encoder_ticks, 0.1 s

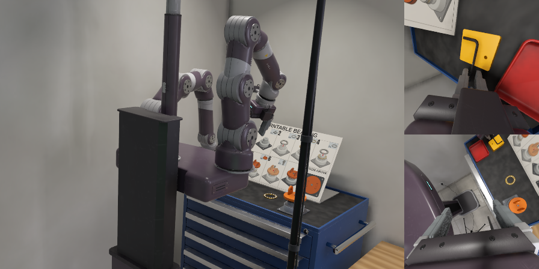R joints -4 -12 6 137 31 49 92, 281 -87 333, 4 39 -92, 95 -30 -8, 94. L joints 9 52 23 95 -7 -21 -87, 538 255 27, 51 4 -86, -86 -7 -51, 18. Torso joints 911. Base. Camera -1048 -1006 701, 73 64 -24, 67 -74 6
2002,1908,2117,3612,2399,2602,3095,94,2151,2634,2314,3130,1969,1813,1053,18,911,0,0,2048

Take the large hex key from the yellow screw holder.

2003,1907,2117,3613,2399,2603,3095,94,2151,2642,2314,3122,1970,1812,1052,18,911,0,0,2048
